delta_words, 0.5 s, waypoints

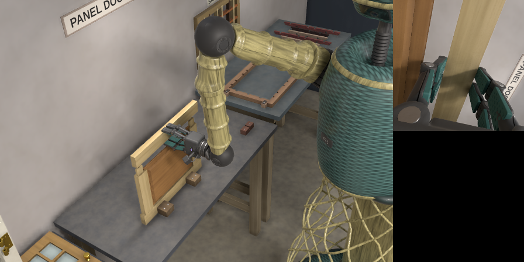R -173 1077 1385, -83 -1 55, 0 -100 -1, 49. Base. Camera 1397, -4 61 79, 100 7 0

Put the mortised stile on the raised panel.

R left 4 down 6 near 7 tipaway 0 close 10 B500500500
